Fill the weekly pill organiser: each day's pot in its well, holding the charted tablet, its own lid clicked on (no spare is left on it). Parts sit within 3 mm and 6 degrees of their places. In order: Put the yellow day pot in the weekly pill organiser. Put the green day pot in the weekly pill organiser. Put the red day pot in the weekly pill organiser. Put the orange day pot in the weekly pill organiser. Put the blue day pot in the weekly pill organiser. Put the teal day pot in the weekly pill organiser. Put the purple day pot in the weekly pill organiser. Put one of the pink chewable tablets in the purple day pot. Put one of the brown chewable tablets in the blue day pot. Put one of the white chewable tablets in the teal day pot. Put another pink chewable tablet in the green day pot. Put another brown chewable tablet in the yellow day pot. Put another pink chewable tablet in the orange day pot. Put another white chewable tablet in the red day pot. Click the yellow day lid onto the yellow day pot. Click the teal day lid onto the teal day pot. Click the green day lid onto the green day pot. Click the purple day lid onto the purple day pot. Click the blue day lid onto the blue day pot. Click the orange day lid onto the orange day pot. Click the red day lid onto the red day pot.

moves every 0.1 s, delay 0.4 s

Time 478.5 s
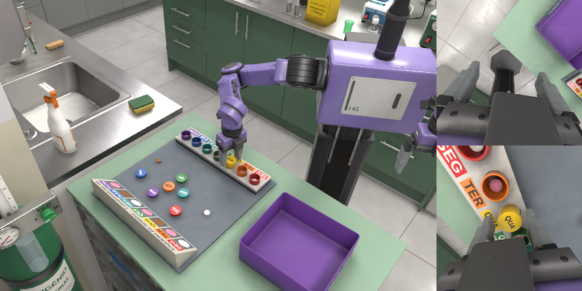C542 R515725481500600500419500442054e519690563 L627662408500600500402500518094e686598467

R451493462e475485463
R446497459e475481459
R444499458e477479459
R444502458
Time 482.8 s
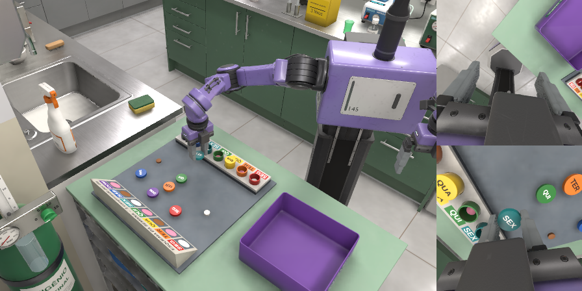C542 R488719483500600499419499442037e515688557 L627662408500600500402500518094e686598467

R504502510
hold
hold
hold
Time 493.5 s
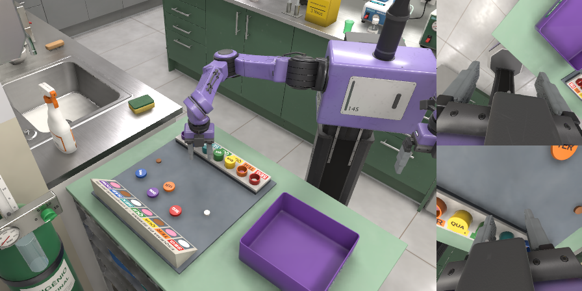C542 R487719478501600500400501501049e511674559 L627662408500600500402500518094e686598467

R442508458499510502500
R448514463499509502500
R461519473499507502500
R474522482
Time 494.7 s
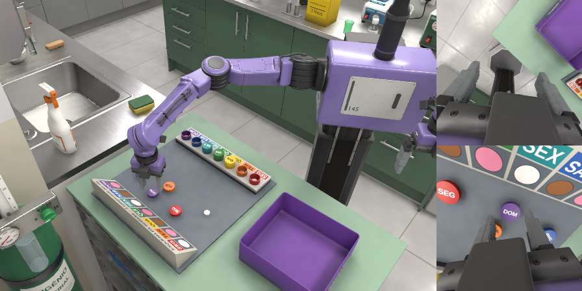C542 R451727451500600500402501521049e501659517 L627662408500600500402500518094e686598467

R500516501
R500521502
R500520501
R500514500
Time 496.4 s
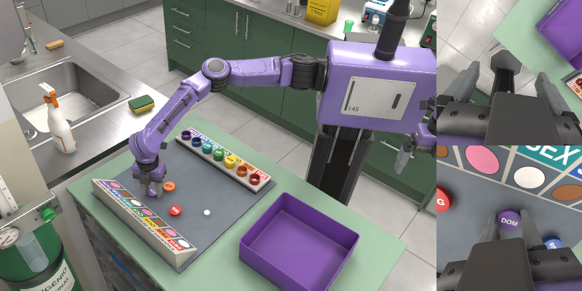C542 R450733452500600500402500522037e501660516 L627662408500600500402500518094e686598467

R521488562501492500500
R523496567501491499500
R524499568501491499500
R525500569501491499500
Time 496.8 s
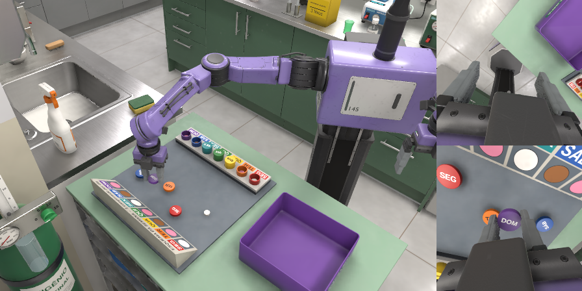C542 R453720458500600500402500518037e501660524 L627662408500600500402500518094e686598467

R525499569501491500500
R525499569501491500500
R525500569501491500500
R524500568501491499500
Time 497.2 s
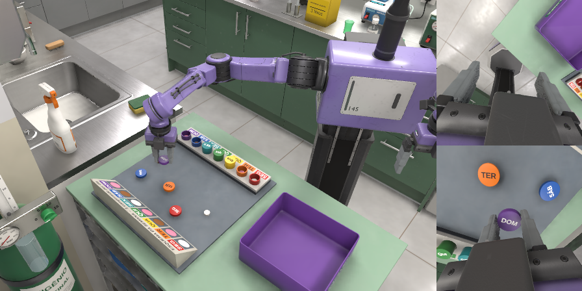C542 R459719477500600500400500508037e505670545 L627662408500600500402500518094e686598467

R523500564501491499500e541516543
R520500557501492499500
R516502545
R512504532
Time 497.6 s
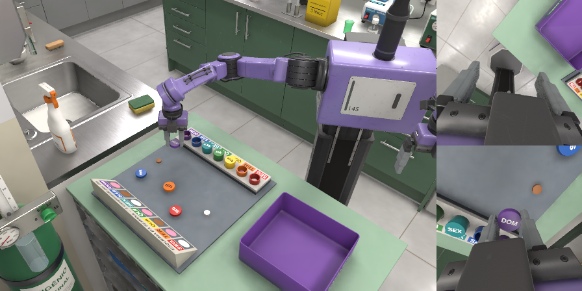C542 R467719498499600500400499499037e515678563 L627662408500600500402500518094e686598467

R508504519
hold
R501501504500499500500
hold
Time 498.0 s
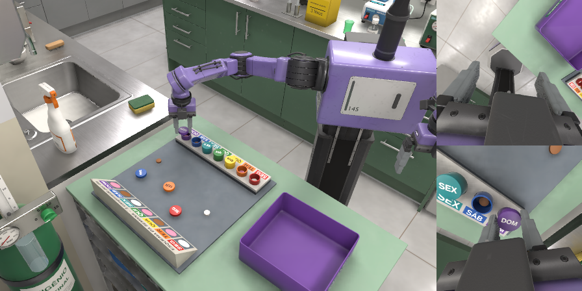C542 R473719515500600500400500491037e526683575 L627662408500600500402500518094e686598467

hold
hold
R500504500
R500509500
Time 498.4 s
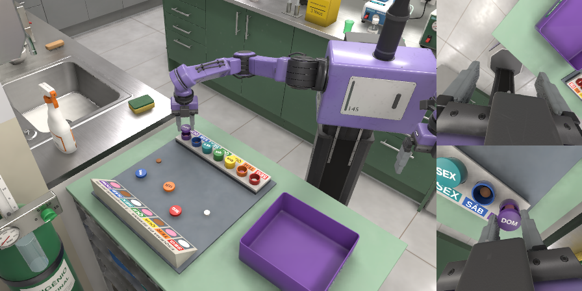C542 R474720518500600500400500490037e530684577 L627662408500600500402500518094e686598467

R500512501
R500512501
R501511500
R500511500
R501511500e503510498
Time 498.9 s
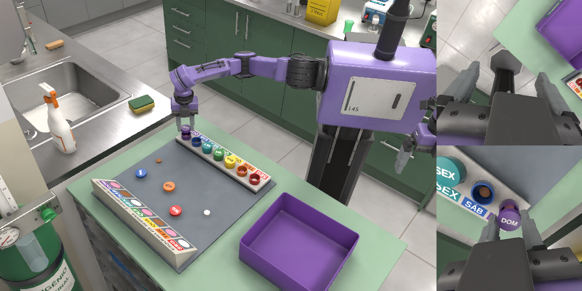C542 R474721518500600500400500490037e530684577 L627662408500600500402500518094e686598467

R500511500
R500510500
R500511500
hold
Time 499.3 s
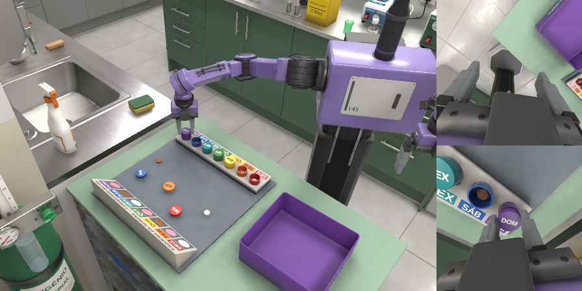C542 R474724518500600500400500490037e531687577 L627662408500600500402500518094e686598467

hold
hold
R500506501
R500501501500500499517
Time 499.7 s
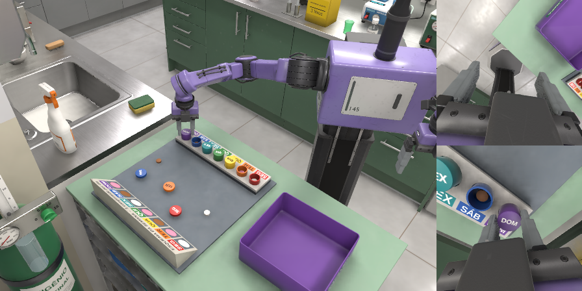C542 R474725518499600500400499490037e532688577 L628662408500600500402500518094e686598467

hold
R499499500
hold
R501495500
R501489500
R498482497
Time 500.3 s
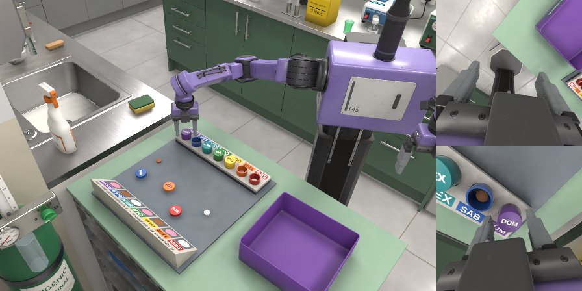C542 R474726519500600500400500490054e532688577 L627662408500600500402500518094e686599467

R487479485e480485489
R475482470500500500495e467485476
R463488454e455485461
R456494444e451484451
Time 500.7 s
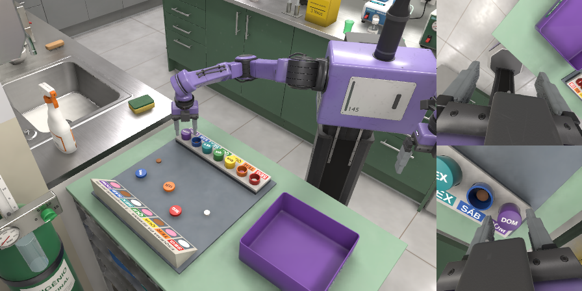C542 R474725519500600500400500490054e532687577 L627662408500600500402500518094e686598467

R451498439e452482444
R450499438e455478439
R450501438e460472436
R450502439500500501500e465465432
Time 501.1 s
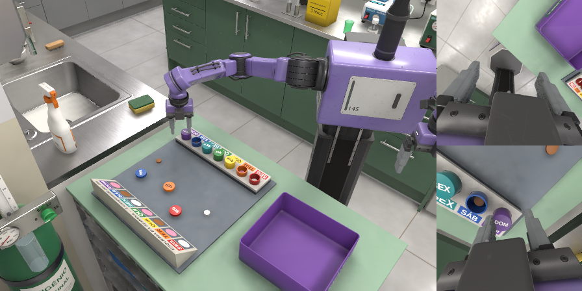C542 R468719512500600500401500490049e524683572 L627662408500600500402500518094e686598467

R453507442
R456513448
R466518461
R476521475
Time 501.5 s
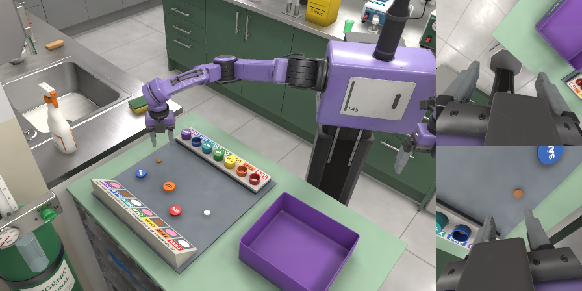C542 R454719493501600500401501490049e509676554 L627662408500600500402500518094e686598467

R487516488
hold
hold
hold
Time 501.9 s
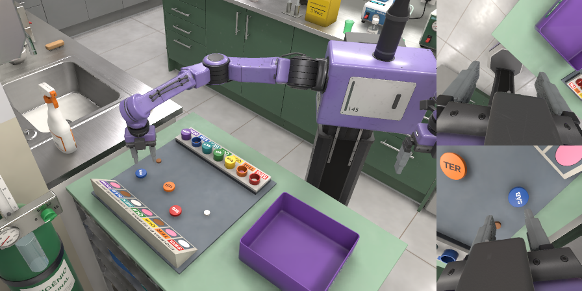C542 R441722477502600501401502490049e502664533 L627662408500600500402500518094e686598467

hold
hold
hold
R500509500
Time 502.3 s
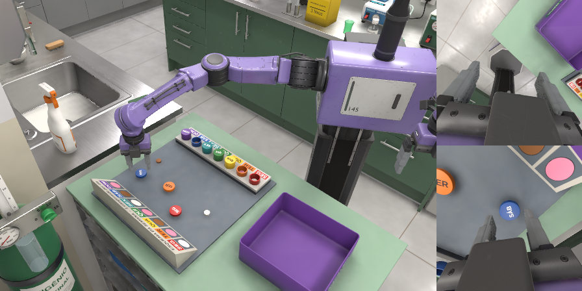C542 R437726474500600500401501490049e501662527 L627662408500600500402500518094e686598467

R500517500
R500522500
R500521500
R500514500
hold
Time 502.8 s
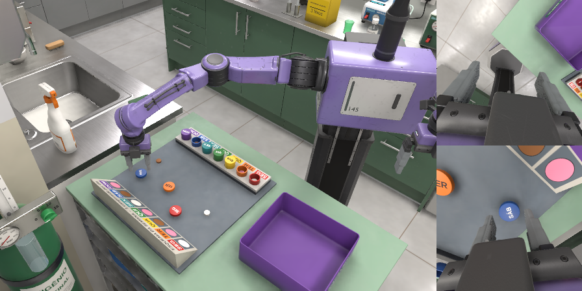C542 R437727474500600500401500490049e501662527 L627662408500600500402500518094e686598467

hold
R501501500500500500480
hold
hold
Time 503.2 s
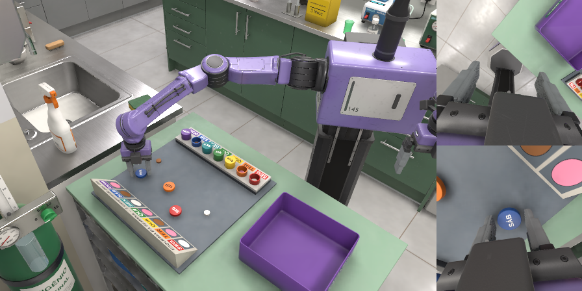C542 R437734474500600500401500490049e501662525 L627662408500600500402500518094e686598467

R500500500
R500498500
R500489500
R501477501
R508462505
R517455512
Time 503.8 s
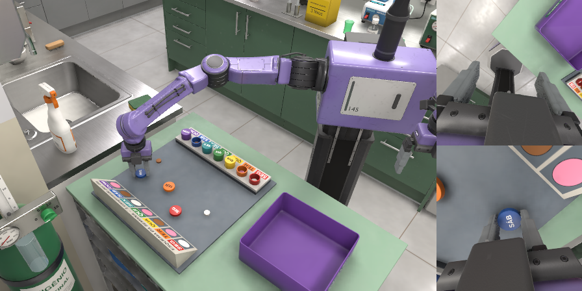C542 R437734474500600500401500490037e501662525 L627662408500600500402500518094e686598467

R531462522
R542475532
R550487540
R554494543
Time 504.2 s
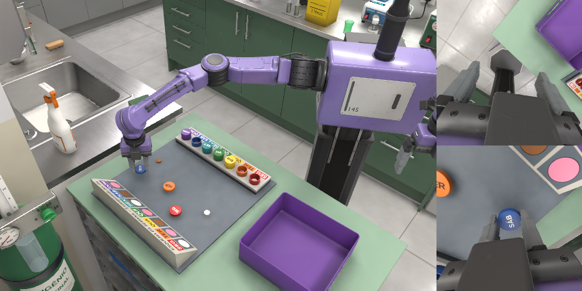C542 R438727474500600500401500490037e501662528 L627662408500600500402500518094e686598467

R556497544
R557499544
R558499544
R557500544
